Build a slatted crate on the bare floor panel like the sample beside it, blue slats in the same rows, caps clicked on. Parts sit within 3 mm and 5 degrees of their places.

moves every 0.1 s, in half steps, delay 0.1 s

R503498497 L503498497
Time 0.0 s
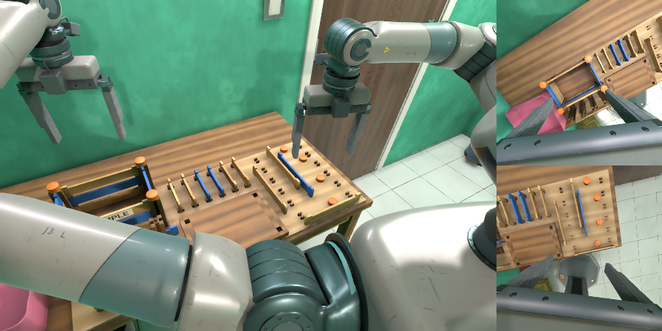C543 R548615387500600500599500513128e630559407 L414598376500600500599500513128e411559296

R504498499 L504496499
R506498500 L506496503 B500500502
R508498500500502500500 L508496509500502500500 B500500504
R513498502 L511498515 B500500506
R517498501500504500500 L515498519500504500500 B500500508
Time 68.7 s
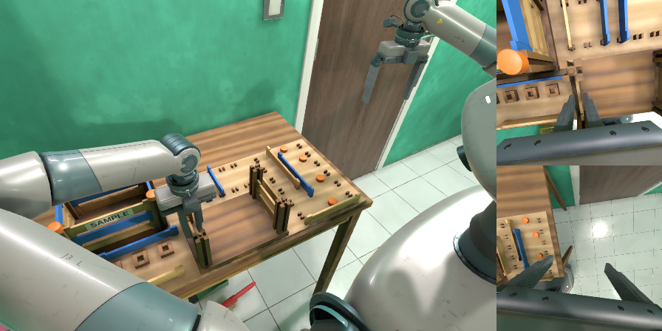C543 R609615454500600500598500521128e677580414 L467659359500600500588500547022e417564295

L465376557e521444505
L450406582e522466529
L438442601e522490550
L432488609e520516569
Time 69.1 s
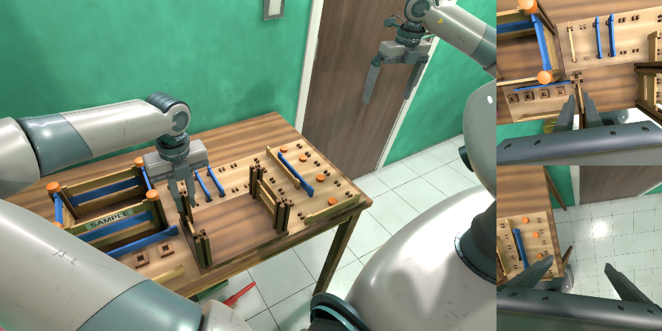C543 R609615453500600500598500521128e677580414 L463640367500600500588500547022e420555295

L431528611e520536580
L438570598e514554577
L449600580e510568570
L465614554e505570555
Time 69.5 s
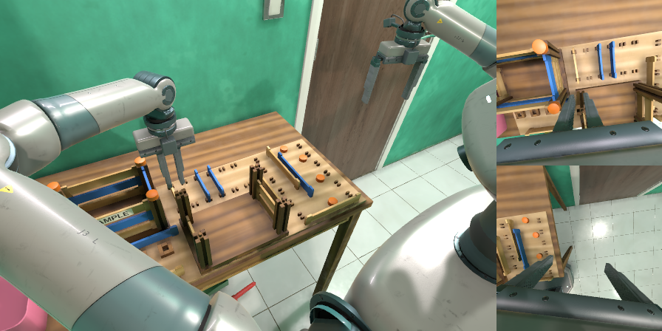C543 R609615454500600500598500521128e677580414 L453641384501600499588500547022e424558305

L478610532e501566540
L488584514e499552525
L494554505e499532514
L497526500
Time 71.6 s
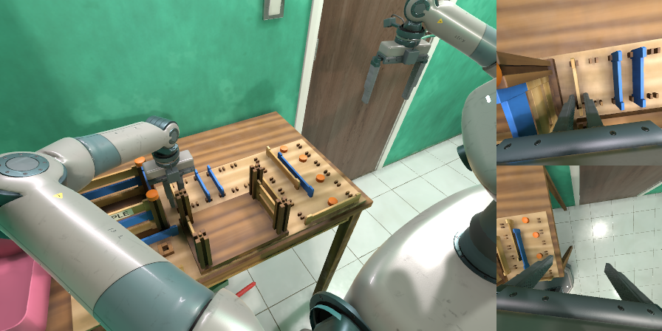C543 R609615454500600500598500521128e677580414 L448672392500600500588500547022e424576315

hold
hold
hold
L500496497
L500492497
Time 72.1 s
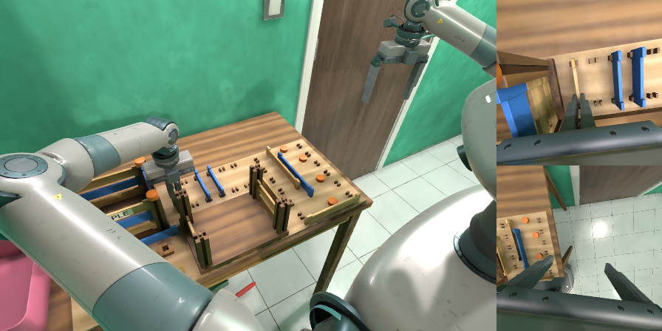C543 R609615454500600500598500521128e677580414 L448672392500600500588500547006e424577315

L500476497e504482502
L499452499
L499420499
L500388497
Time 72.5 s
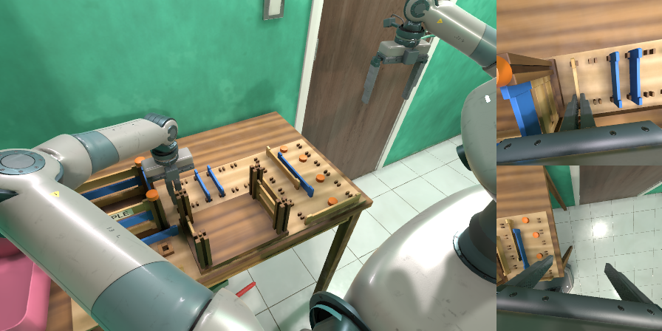C543 R609615454500600500598500521128e677580414 L448669392500600500588500547006e424574314

L502368493
L505358487e511428482
L512362475
L524374456
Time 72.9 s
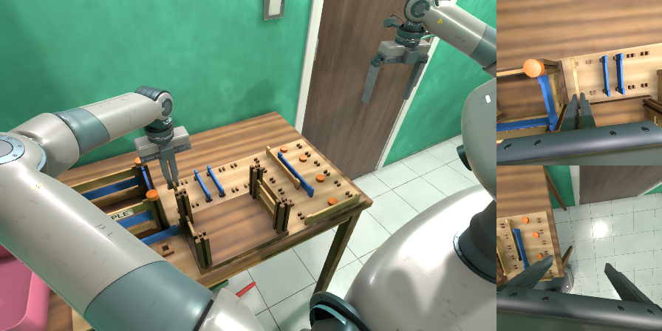C543 R609615454500600500598500521128e677580414 L448649391500600501588499547006e424565311

L538398432
L552426409e491450437
L562452391e487460430
L570474375e486468426
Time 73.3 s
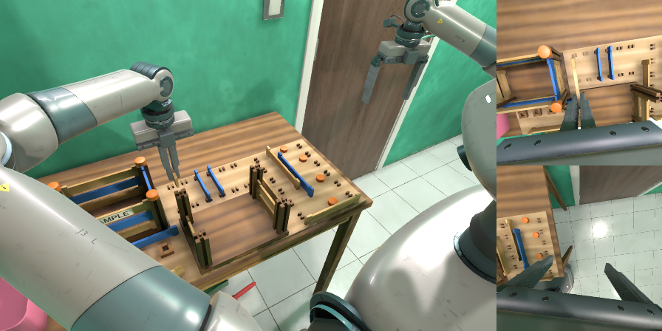C543 R609615454500600500598500521128e677580414 L454634381500600501588500547006e424555303

L574488371
L574496371
L565504385
L553512404
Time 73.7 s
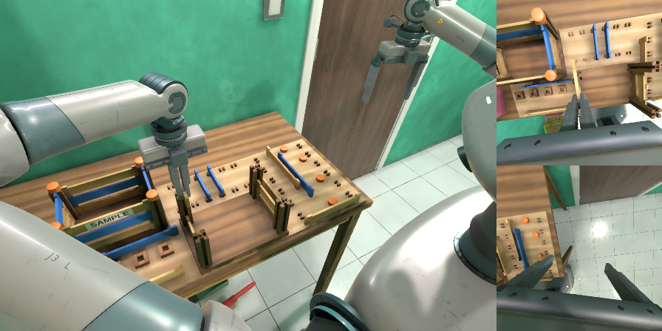C543 R609615454500600500598500521128e677580414 L465631362500600501588500547006e421550291

L538518432
L523516460
L511512479
hold
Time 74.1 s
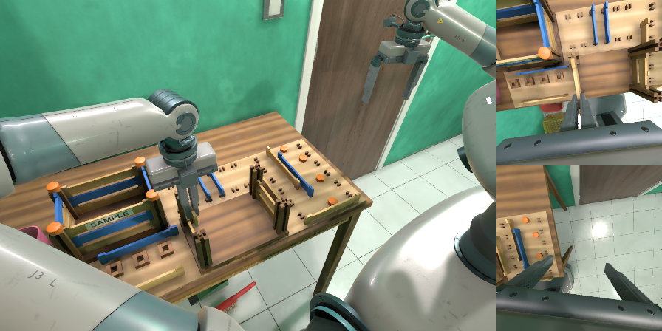C543 R609615454500600500598500521128e677580414 L471634352500600500588500547006e419551285

hold
hold
hold
L499502499
L499506499e503498506
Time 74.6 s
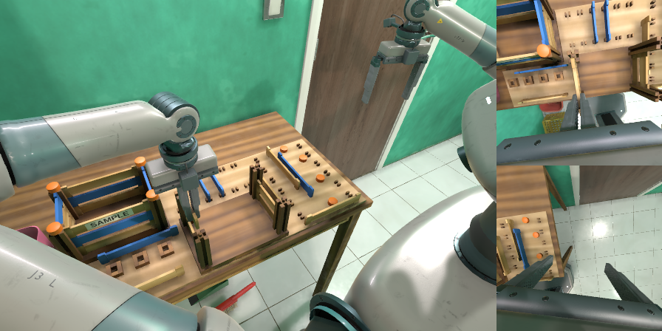C543 R609615454500600500598500521128e677580414 L471634351500600500588500547006e419551285

L499514499
L500520497
L500524497
L500528497
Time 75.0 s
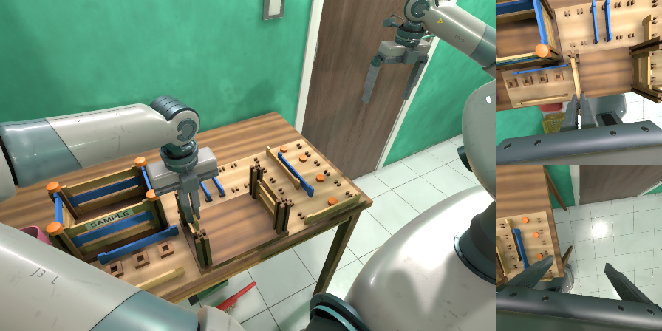C543 R609615454500600500598500521128e677580414 L471637351500600500588500547006e419551286

L500534497
L500546497
L500570497
L500594497
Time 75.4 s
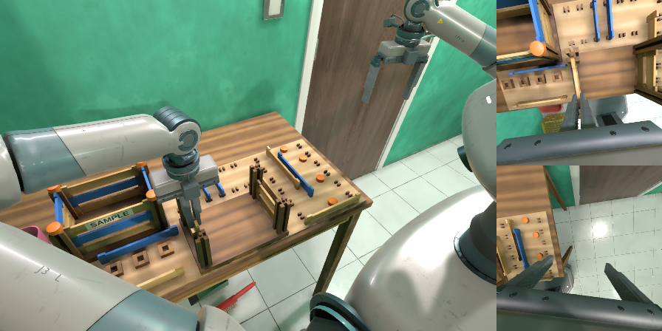C543 R609615454500600500598500521128e677580414 L471642351500600500588500547006e418554287

L500594497e492548529
L500578497
L500546497
L500522497
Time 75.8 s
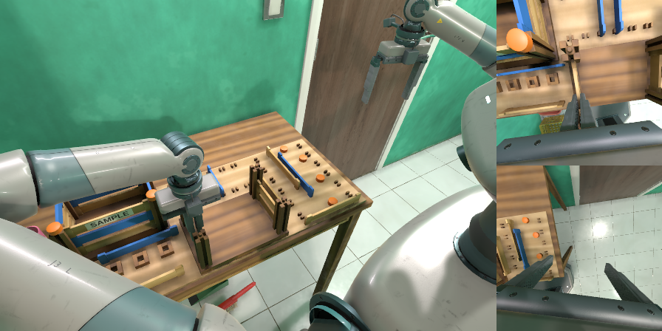C543 R609615454500600500598500521128e677580414 L471656352500600500588500547006e417561291

hold
hold
hold
L500500497500500500516
hold
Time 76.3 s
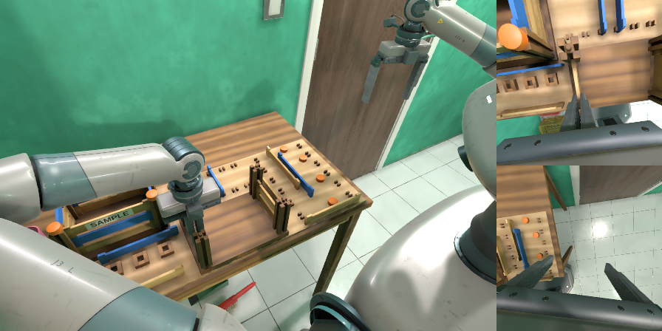C543 R609615454500600500598500521128e677580414 L471658351500600500588500547006e417562292

L500494497
L500484497
L499460499
L500434500
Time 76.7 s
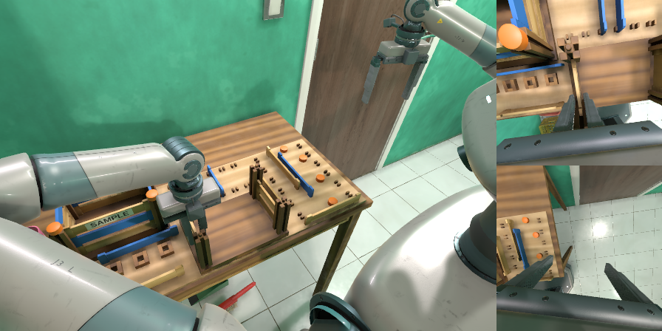C543 R609615454500600500598500521128e677580414 L471658351500600500588500547022e417562292

L498406507
L498392518
L494402546e526446517
L490422577e531462548
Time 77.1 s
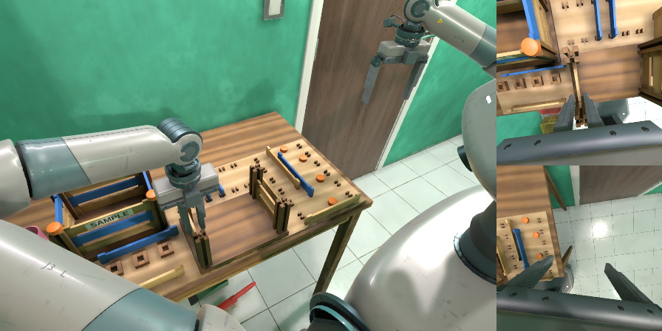C543 R609615453500600500598500521128e677580414 L471646353500600500588500547022e418556289

L487452610e535478579
L484476632e537498599
L483502641e540514611
L482522639501500501500e541528612
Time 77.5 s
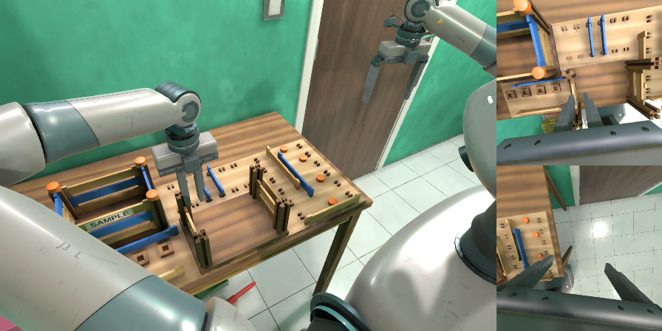C543 R609615454500600500598500521128e677580414 L469636367501600500588500547022e423551298

L482550631e538544609
L484572624e537556605
L483592617
L484600610
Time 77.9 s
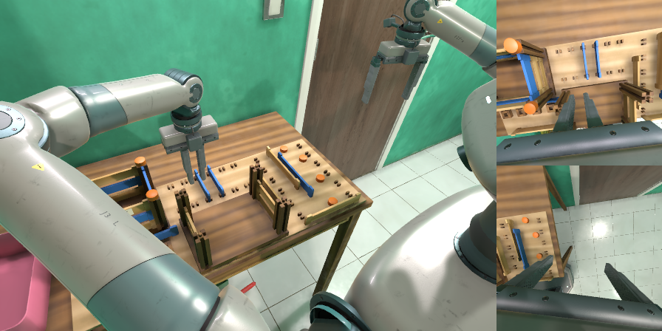C543 R609615454500600500598500521128e677580414 L467641389501600499588500547022e429556314

L485596596
L488582579
L492558553
L493536531
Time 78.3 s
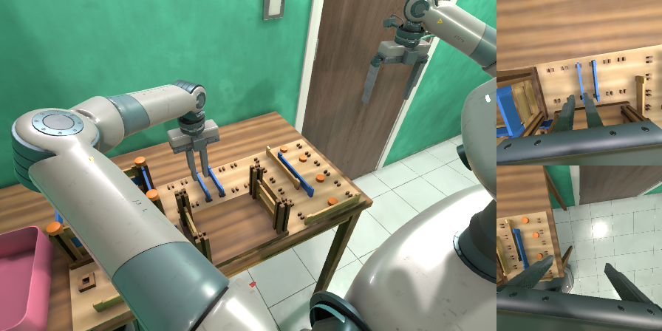C543 R609615454500600500598500521128e677580414 L465656405501600499588500547022e435568328

L497518514
hold
hold
hold
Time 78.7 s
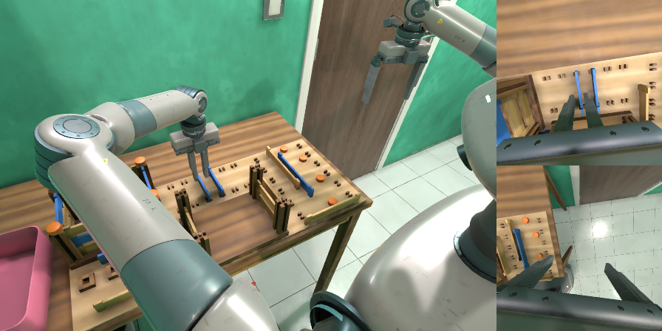C543 R609615454500600500598500521128e677580414 L465661409500600500588500547022e437571331

hold
L500508497
L500520497
L500542497e505522512
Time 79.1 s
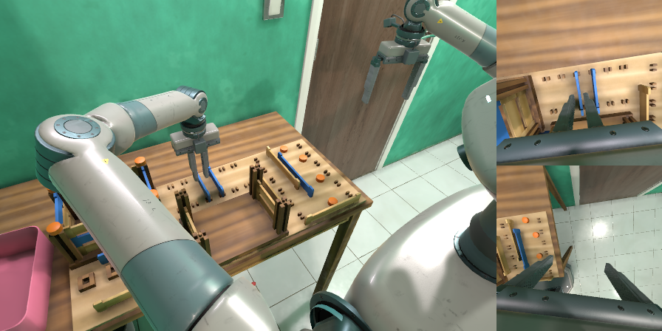C543 R609615454500600500598500521128e677580414 L465661409500600500588500547022e437571331

L501558499
L501556499
L501546499
L500528497
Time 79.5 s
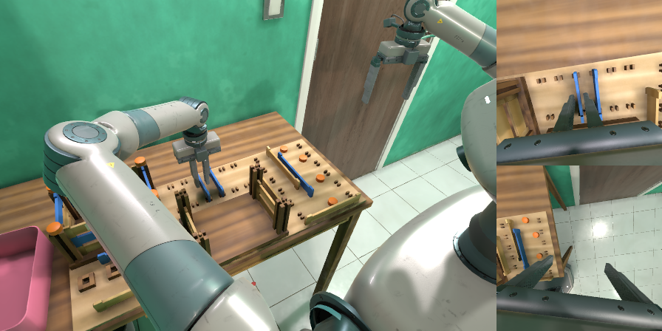C543 R609615454500600500598500521128e677580414 L465670410500600500588500547022e437575333

L499516496
hold
hold
hold
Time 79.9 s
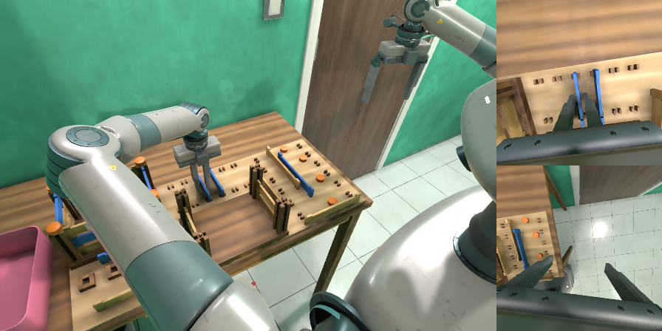C543 R609615454500600500598500521128e677580414 L465672409500600500588500547022e437577333

L499498499500500500478
hold
hold
L500498497
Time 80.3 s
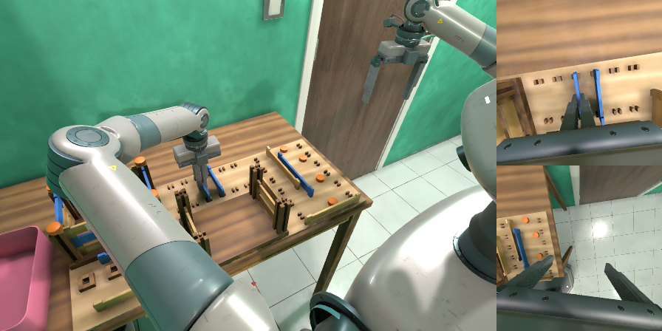C543 R609615454500600500598500521128e677580414 L465673410500600500588500547006e437578333

L500496497
L500492497
L500476494
L500452489
L501424475e491454478
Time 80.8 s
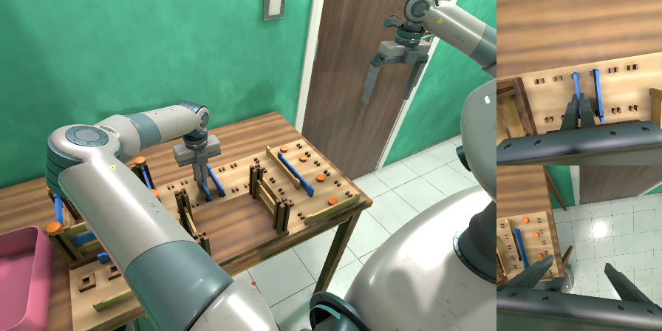C543 R609615454500600500598500521128e677580414 L465671409500600500588500547006e437577333

L503402453e483436461
L506390429e474426442
L506388410e467424427
L507390396e465426415
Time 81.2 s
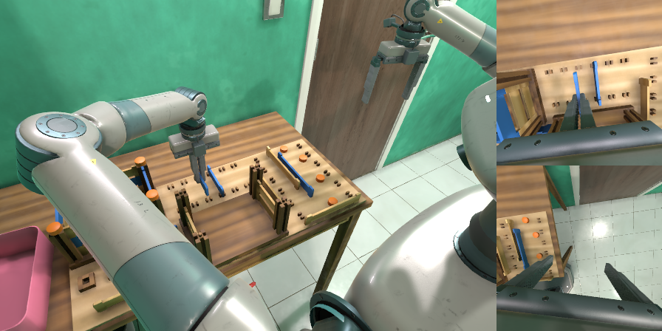C543 R609615454500600500598500521128e677580414 L465657403500600501588500547006e434568327

L507392387
L507398381
L509408374
L509426369
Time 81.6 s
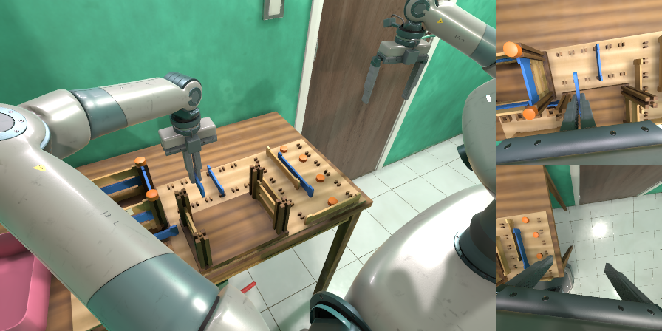C543 R609615454500600500598500521128e677580414 L466640386500600501588500547006e428556313

L508450362e469466393
L508474370
L507494390
L506508418
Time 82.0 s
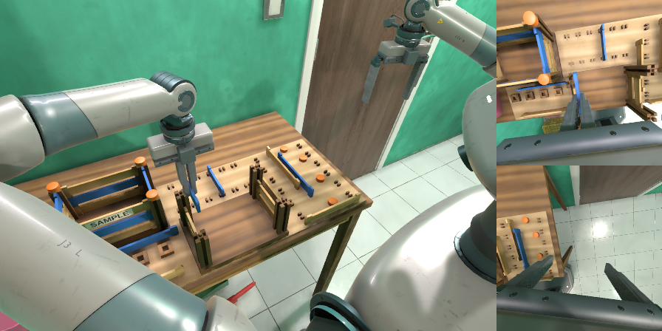C543 R609615453500600500598500521128e677580414 L467632366500600501588500547006e423550296

L503512451
L501510475
hold
L500502494
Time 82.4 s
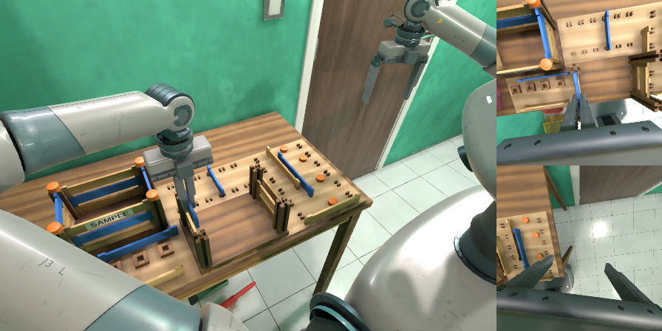C543 R609615454500600500598500521128e677580414 L467634358500600500588500547006e420551289

hold
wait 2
L500502497
L500506497
L499512496
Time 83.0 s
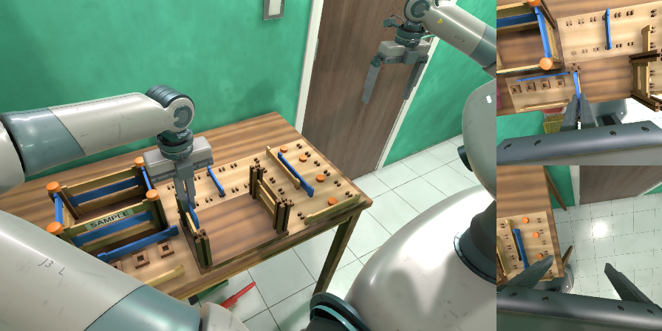C543 R609615454500600500598500521128e677580414 L467635358500600500588500547006e420551289

L499518496
L497524497
L500528497
L500534497
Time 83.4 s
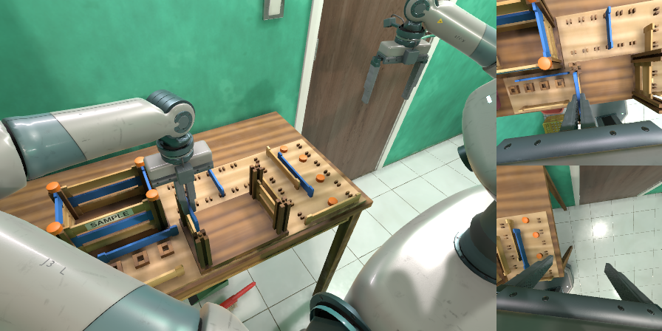C543 R609615454500600500598500521128e677580414 L467638358500600500588500547006e420552289

L500542497
L500548497
L499550499e497522514
L500538497
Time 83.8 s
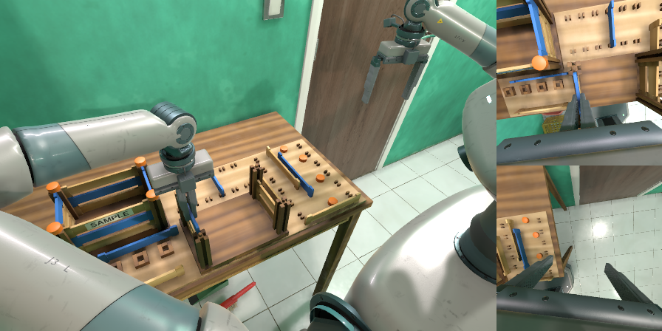C543 R609615454500600500598500521128e677580414 L467644358500600500588500547006e419556291

hold
hold
hold
hold
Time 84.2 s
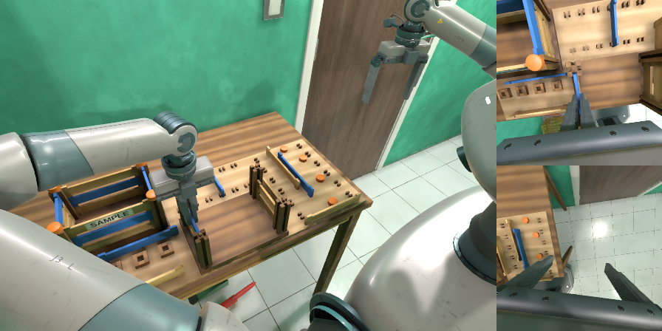C543 R609615454500600500598500521128e677580414 L467648358500600500588500547006e419557292

L499500499500498500516
L499498499
L500494497
L500486497
L501468504
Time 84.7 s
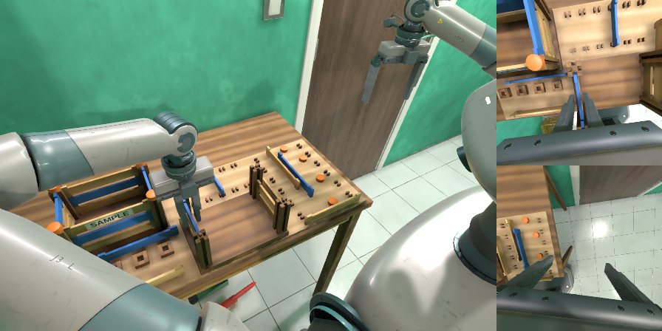C543 R609615454500600500598500521128e677580414 L467648358500600500588500548022e419557292

L501450516
L504438543
L507438570
L512458598
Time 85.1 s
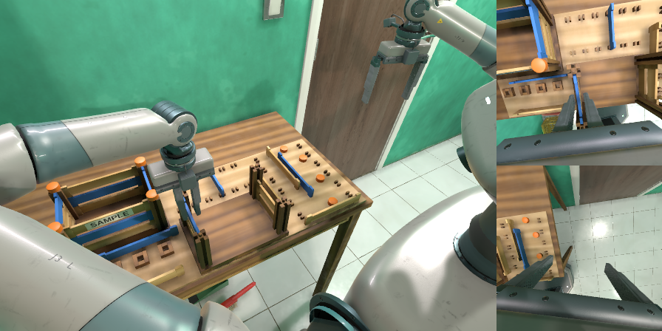C543 R609615453500600500598500521128e677580414 L467642360500600500588500548022e420555293

L515482619e544496604
L516516629e546514615
L515544631e548532619
L515564628e548546616
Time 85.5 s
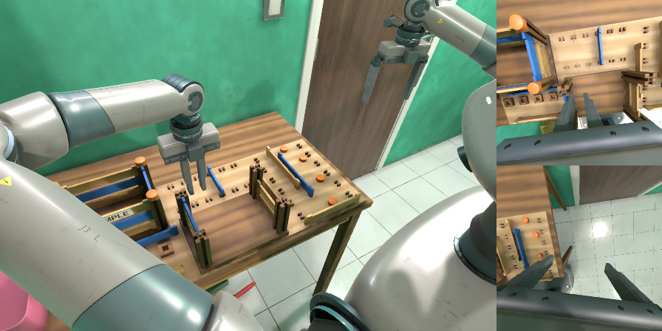C543 R609615454500600500598500521128e677580414 L470638377500600499588500548022e426553306

L514576626e551558614
L514582624e554568611
L514584621e558568604
L511576607
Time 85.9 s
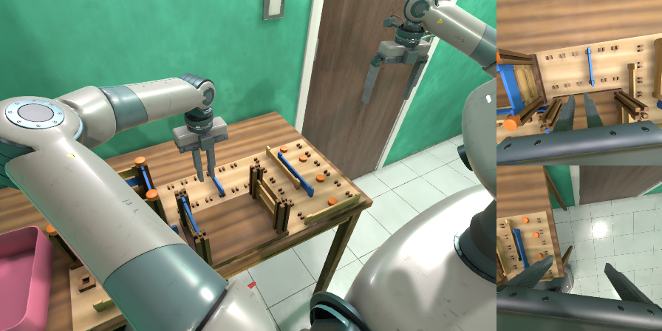C543 R609615454500600500598500521128e677580414 L473648397500600499588500548022e434560324

L509564587
L506546560
L503528535
hold
